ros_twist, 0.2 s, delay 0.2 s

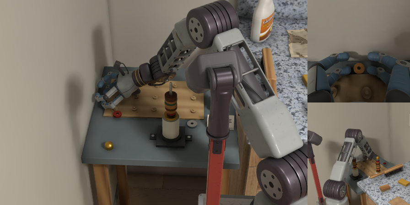R 791 564 18, 0 88 -48, 100 0 1, 38, tips 19 -27 130, 18 27 130, -18 27 131, -18 -27 131. Camera -563 249 1118, 77 7 -64, 8 -100 -2

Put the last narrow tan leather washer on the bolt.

twist: {linear: {x: 0.002, y: 0.014, z: -0.001}, angular: {x: 0.00, y: 0.00, z: 0.00}}
gripper: {position: 0.038}
thumb: {thumb_x: 0.000, thumb_y: 0.000, thumb_z: 0.000}
index: {index_x: 0.000, index_y: 0.000, index_z: 0.000}
middle: {middle_x: 0.000, middle_y: 0.000, middle_z: 0.000}
ring: {ring_x: 0.000, ring_y: 0.000, ring_z: 0.000}
